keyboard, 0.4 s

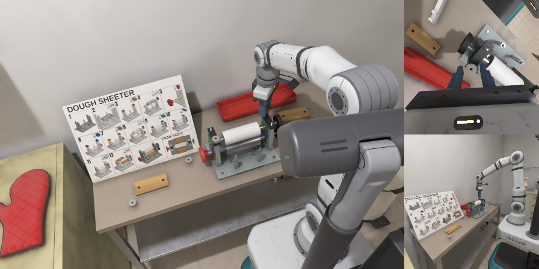R 139 761 759, 1 100 0, -50 0 -87, 36. Base. Camera 1697, -8 75 65, 99 10 0

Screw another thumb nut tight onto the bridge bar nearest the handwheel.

> a21 r45 s6 q11
